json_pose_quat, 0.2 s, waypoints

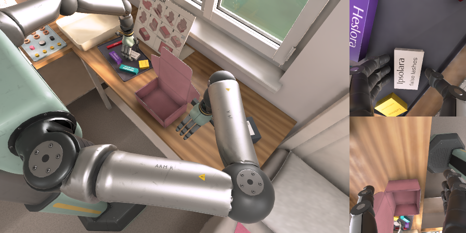R 482 -264 980, -2 21 -98, -100 0 2, 126, tips 0 -76 145, 23 74 147, 0 74 147, -23 74 147. L 636 397 802, 0 0 -100, 96 26 0, 67, tips 0 43 145, 23 -42 147, 0 -42 147, -23 -42 147. Base. Camera 148 -462 1696, 36 33 -87, 72 -69 3
{"right": {"position": [0.482, -0.264, 0.980], "rotation": [0.068, -0.703, 0.703, 0.081], "gripper": 0.126, "thumb": [0.000, -0.076, 0.145], "index": [0.023, 0.074, 0.147], "middle": [0.000, 0.074, 0.147], "ring": [-0.023, 0.074, 0.147]}, "left": {"position": [0.636, 0.397, 0.802], "rotation": [0.001, -0.606, -0.795, -0.001], "gripper": 0.067, "thumb": [0.000, 0.043, 0.145], "index": [0.023, -0.042, 0.147], "middle": [0.000, -0.042, 0.147], "ring": [-0.023, -0.042, 0.147]}, "base": [0.000, 0.000, 0.000]}

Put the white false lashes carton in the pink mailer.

{"right": {"position": [0.483, -0.264, 0.980], "middle": [0.000, 0.073, 0.147]}, "left": {"position": [0.636, 0.397, 0.797], "rotation": [-0.001, -0.606, -0.795, -0.003], "gripper": 0.068, "middle": [0.000, -0.043, 0.147]}}
